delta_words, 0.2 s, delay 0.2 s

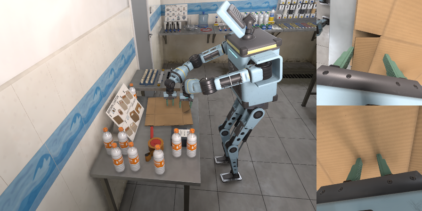R 38 1019 1516, -2 100 0, 100 2 4, 39. L 163 989 1426, -8 100 5, -100 -8 2, 77. Base. Camera 1044, -4 56 83, 100 7 0

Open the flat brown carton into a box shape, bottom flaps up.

R right 5 down 7 near 1 tipaway 0 open 2 L left 34 up 27 near 1 tipaway 9 close 22
